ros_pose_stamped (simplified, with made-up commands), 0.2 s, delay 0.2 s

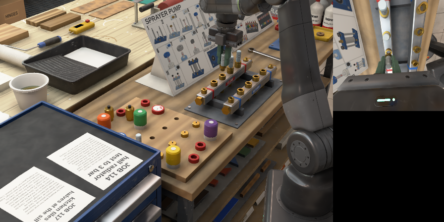R 363 -449 137, 0 0 -100, -92 38 0, 16. Base. Camera 230 1045 846, 19 -83 -53, -97 -22 0
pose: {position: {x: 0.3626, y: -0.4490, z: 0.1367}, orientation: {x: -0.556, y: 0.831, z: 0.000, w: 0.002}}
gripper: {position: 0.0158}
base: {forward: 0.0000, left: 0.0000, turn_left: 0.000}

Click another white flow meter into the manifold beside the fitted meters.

pose: {position: {x: 0.3624, y: -0.4502, z: 0.1264}, orientation: {x: -0.556, y: 0.831, z: -0.001, w: 0.001}}
gripper: {position: 0.0088}
